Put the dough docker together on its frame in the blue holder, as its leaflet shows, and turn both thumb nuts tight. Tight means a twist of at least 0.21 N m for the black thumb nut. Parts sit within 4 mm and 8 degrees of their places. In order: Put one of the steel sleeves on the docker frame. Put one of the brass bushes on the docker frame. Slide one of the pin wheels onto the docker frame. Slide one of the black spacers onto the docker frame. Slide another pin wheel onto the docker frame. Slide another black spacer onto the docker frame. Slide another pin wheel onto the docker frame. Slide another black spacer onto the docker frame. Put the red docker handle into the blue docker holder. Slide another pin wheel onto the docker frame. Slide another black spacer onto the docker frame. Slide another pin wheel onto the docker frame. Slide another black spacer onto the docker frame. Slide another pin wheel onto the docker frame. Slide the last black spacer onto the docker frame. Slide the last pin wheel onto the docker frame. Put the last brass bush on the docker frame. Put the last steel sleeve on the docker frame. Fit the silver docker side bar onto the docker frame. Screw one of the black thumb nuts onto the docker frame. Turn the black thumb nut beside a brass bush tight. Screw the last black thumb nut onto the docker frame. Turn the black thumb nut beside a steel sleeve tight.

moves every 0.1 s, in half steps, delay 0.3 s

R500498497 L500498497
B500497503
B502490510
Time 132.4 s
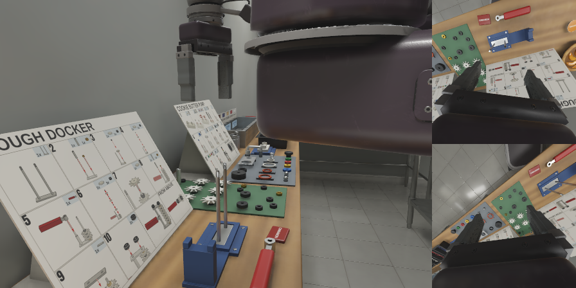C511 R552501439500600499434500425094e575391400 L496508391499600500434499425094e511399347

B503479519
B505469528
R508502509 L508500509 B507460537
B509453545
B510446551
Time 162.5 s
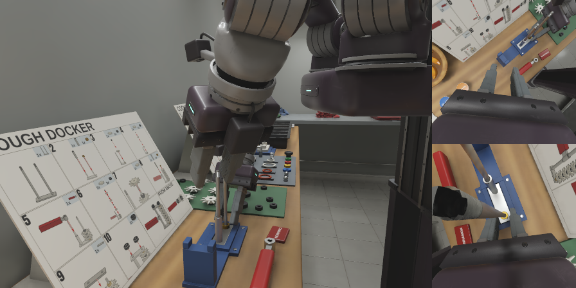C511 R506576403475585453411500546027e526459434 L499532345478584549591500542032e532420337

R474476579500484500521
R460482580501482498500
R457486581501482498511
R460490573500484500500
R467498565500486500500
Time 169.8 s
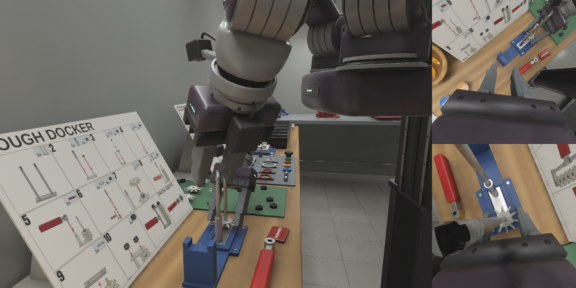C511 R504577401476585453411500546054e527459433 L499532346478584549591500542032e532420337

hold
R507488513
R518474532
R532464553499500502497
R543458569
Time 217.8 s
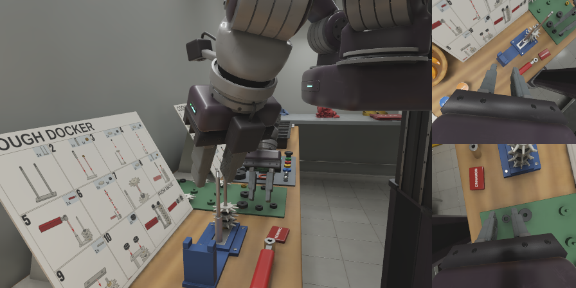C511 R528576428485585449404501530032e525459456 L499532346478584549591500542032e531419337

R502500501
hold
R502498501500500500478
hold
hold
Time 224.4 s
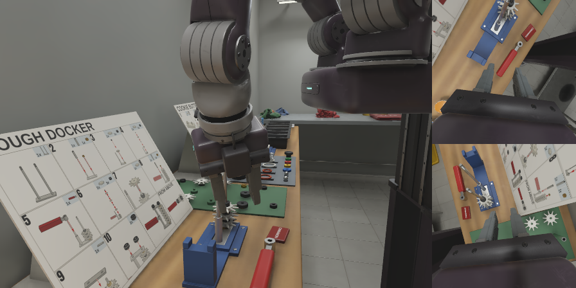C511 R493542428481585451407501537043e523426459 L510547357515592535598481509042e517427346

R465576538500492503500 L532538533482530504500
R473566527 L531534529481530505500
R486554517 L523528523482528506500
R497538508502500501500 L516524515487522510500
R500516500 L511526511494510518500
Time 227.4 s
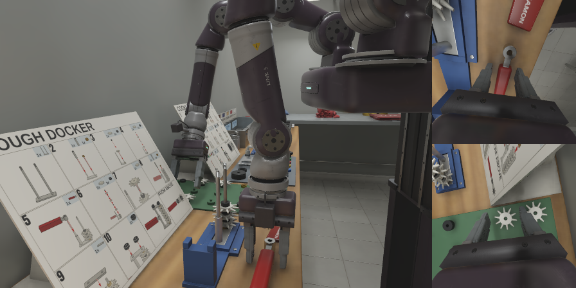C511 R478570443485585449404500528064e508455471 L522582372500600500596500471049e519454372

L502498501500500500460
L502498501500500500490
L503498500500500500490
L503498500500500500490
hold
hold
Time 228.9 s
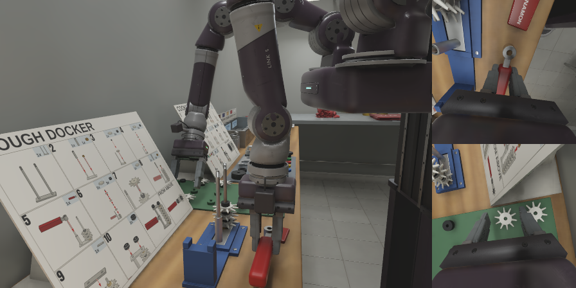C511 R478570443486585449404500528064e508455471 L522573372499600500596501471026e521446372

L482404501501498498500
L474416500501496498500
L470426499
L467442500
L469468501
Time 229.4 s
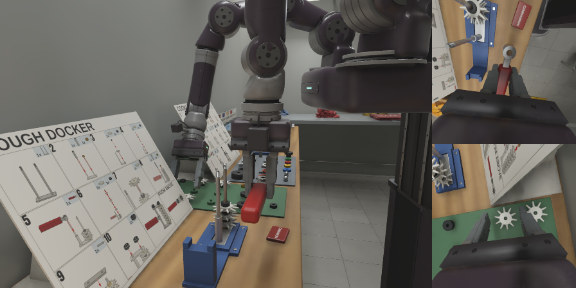C511 R478570443486585449404500528064e508455472 L518546372499600500596501472026e533421372

L469486501
L469490501
L470490499
L471490498499500502500
L469496501
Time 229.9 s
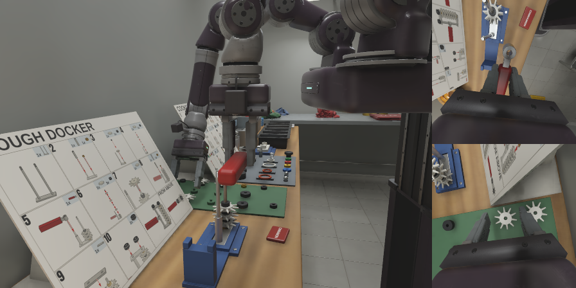C511 R478570443485585449404500528064e508455472 L510534371500600500596500473026e537412372

L460506502
L466516501
L482524501
L494520501
L500508500
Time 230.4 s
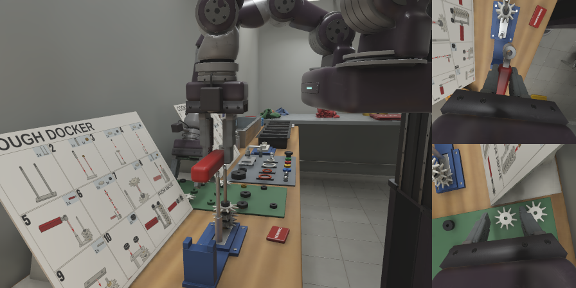C511 R478570443485585449404500528064e508455472 L500533371500600500596500473026e532414373

hold
hold
hold
L503498500
hold
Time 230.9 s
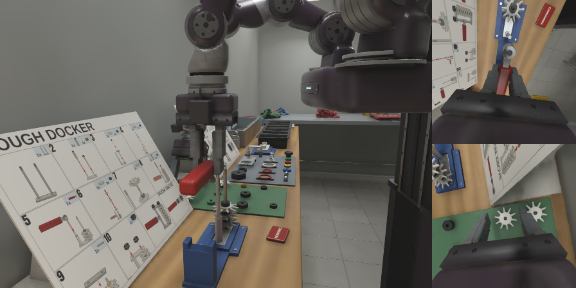C511 R478570443485585449404500528064e508455472 L497538371499600500596501473026e528418373

hold
hold
hold
L503498502
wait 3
L504498511
L506500522
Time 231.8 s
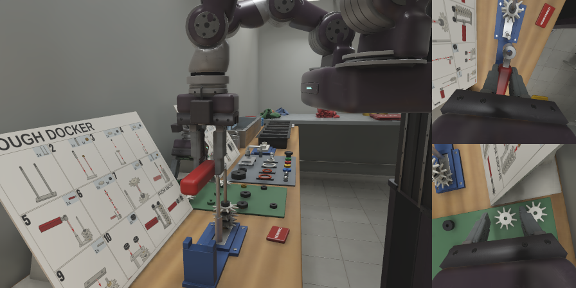C511 R478570443485585449404500528064e508455472 L497538372499600500596501473026e528417373

L506500522500500500500
L504502518
L504500511
hold
L503498500
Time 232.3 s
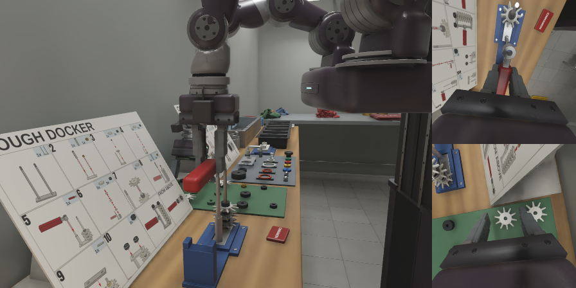C511 R478570443485585449404500528064e508455472 L498538375499600500596500474026e528418375

hold
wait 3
L501498498
hold
hold
hold
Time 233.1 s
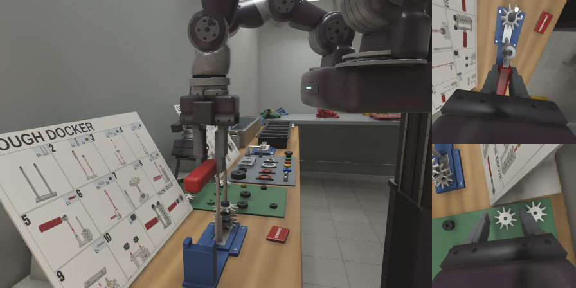C511 R478570443485585449404500528064e508455472 L498538376499600500596501474026e528418375

L502500501
L503502502
L503506502
L502508501
L502508501
L503508500
L503508500
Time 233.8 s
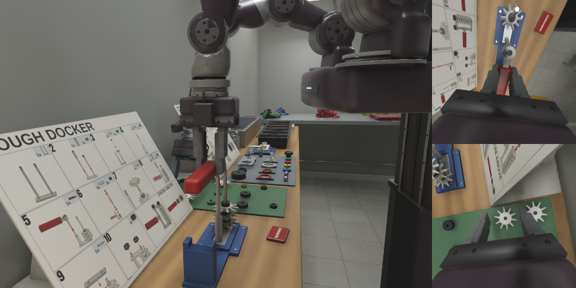C511 R478570443485585449404500528064e508455472 L498540376499600500596500474026e527419375

L502496501
hold
hold
hold
hold
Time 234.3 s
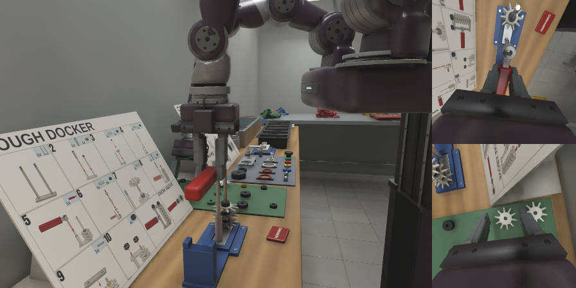C511 R478570443485585449404500528064e508455472 L498541376499600500596501474026e526420376

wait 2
L502496501
L500498503
L500504503
L502508501
L502498501
hold
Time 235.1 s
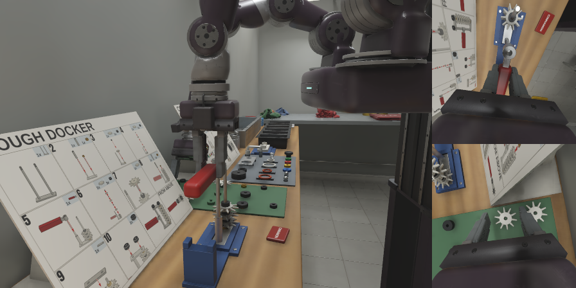C511 R478570443485585449404500528064e508455472 L497541377500600500596500473026e526419376

hold
hold
hold
hold
hold
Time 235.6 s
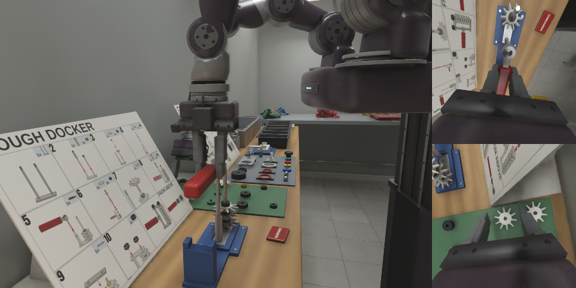C511 R478570443485585449404500528064e508455472 L497541376500600499596500473026e526420376

L500498503
L500500503
L502502501
L502502501
hold
L500500503
hold
L502500501
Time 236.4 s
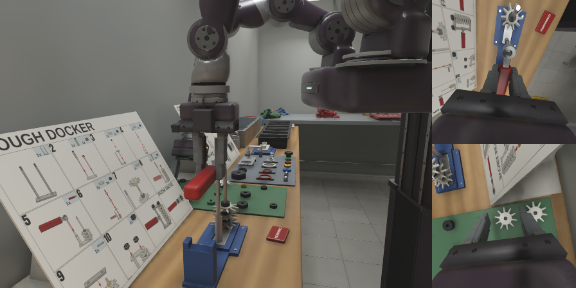C511 R478570443485585449404500528064e508455472 L497542376500600500596500473026e526420376

hold
L500500503
L500500503
L502500501
hold
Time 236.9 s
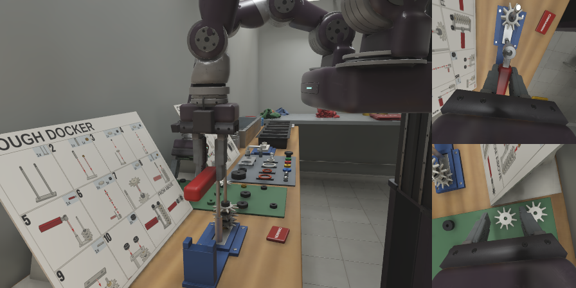C511 R478570443485585449404500528064e508455472 L497542376500600500596500473026e525420376

L500500503
L500500503
L500500503
hold
L502500501
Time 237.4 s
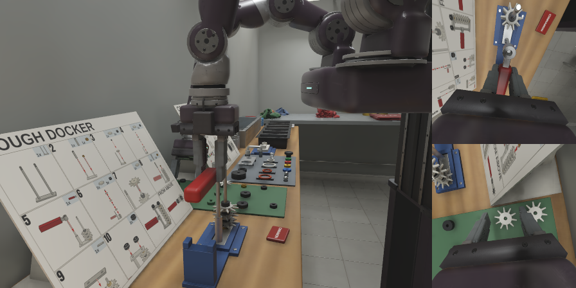C511 R478570443485585449404500528064e508455472 L498543376500600500596500473026e525421376

hold
L500500503
L500500503
hold
L500500503
hold
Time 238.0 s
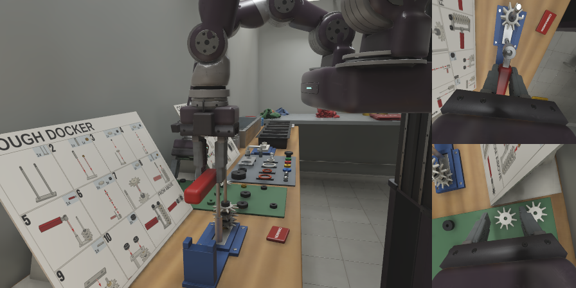C511 R478570443485585449404500528064e508455472 L498543376500600500596500473026e525421376

L500500503
hold
L502500501
hold
L500500503
hold
L502502501
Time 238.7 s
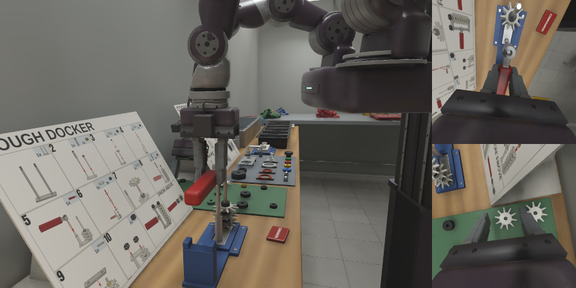C511 R478570443485585449404500528064e508455472 L498544376500600500596500473026e524422376

L500502503
hold
L500502500
L500502500500500500500
L500500500499502502500
L501500498
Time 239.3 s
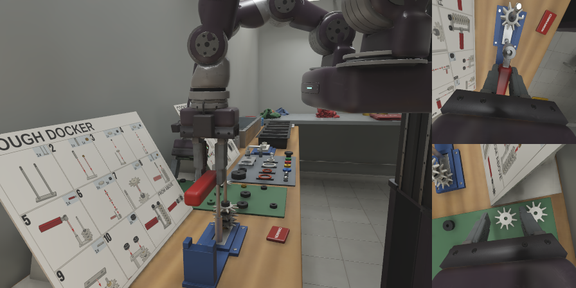C511 R478570443485585449404500528064e508455472 L498544376500600500596500473026e524422376

L503500500499502502500
L503500502
hold
L502500501
L502502501
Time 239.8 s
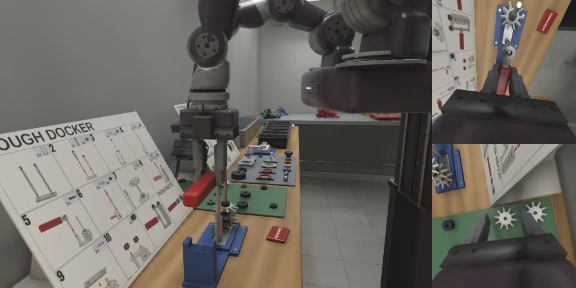C511 R478570443485585449404500528064e508455472 L497544376499600500596501472026e524422375

L502502501
L502502501500498500500
L502502501503498500500
L502502501
hold
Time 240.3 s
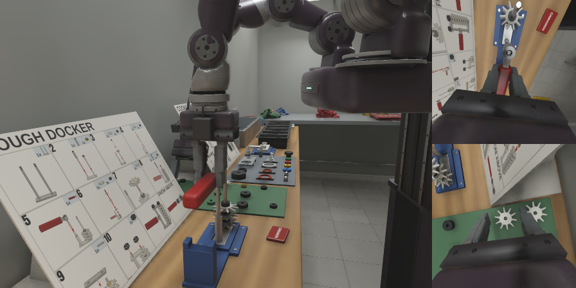C511 R478570443485585449404500528064e508455472 L497545376500600500596500472026e523423376

L502502501
hold
L503502500500500500500
hold
L503502502
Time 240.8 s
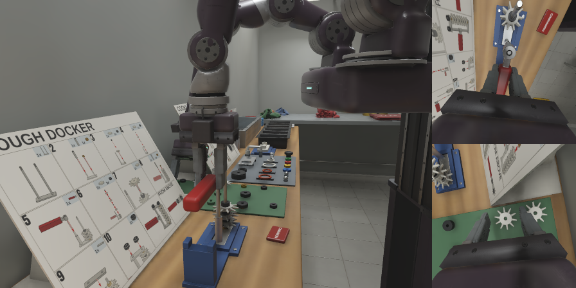C511 R478570443485585449404500528064e508455472 L497546376500600501596500472026e523424375

L503502502502500501500
L502502501503500500500
hold
L502500501
L502500501
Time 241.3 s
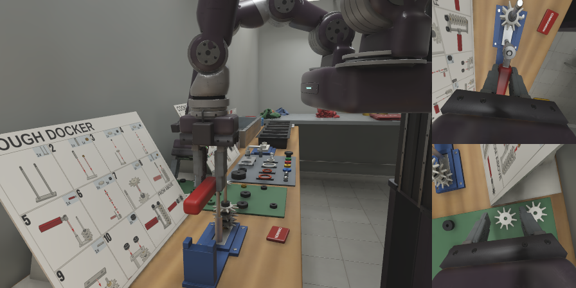C511 R478570443485585449404500528064e508455472 L497547376500600502596501472026e522424375

L502502501
L502502501502498501500
L502502501
L502502501
L503502502500500500500
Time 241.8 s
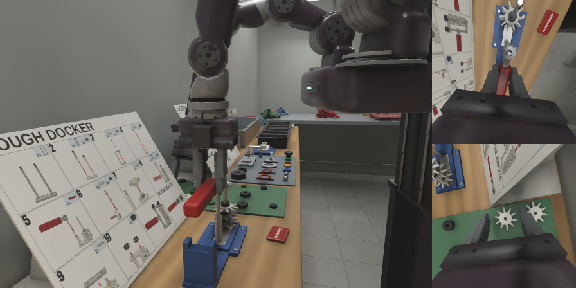C511 R478570443485585449404500528064e508455472 L497548376501600503596500472026e522425375

hold
L502502501
hold
L503500502503500500500
L503500502
